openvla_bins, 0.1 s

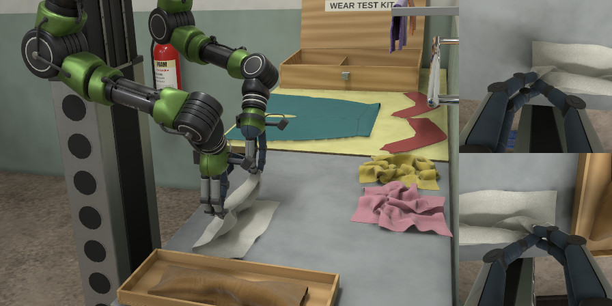R -24 119 1202, 5 94 34, -32 33 -89, 0, tips 0 -5 141, 12 6 144, -12 6 144. L 63 35 1402, 5 94 34, -32 34 -88, 0, tips 0 6 145, 12 -6 147, -12 3 145. Base. Camera 1405, -5 -94 -34

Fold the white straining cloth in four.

123 123 128 128 128 128 0 128 128 128 128 128 128 128 128 128 122 123 128 128 128 128 0 128 128 128 128 128 128 128 128 128 128 128 128
